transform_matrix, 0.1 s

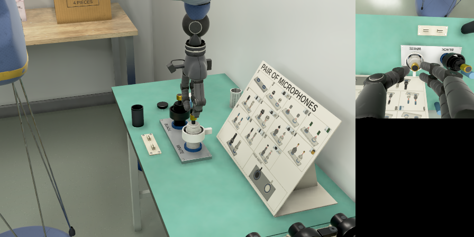R 625 -323 959, 0 0 -100, 12 99 0, 24, tips 0 -24 177, 15 23 178, -15 23 179. Base. Camera 138 -1417 1576, 32 82 -48, 93 -37 0
matrix: -0.993 0.122 -0.003 0.625 0.122 0.993 0.005 -0.323 0.003 0.004 -1.000 0.959; gripper: 0.024; thumb: 0.000 -0.024 0.177; index: 0.015 0.023 0.178; middle: -0.015 0.023 0.179
base: 0.000 0.000 0.000

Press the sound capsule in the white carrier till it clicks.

matrix: -0.993 0.122 -0.005 0.626 0.121 0.993 0.004 -0.308 0.005 0.003 -1.000 0.960; thumb: 0.000 -0.025 0.177; middle: -0.015 0.024 0.179
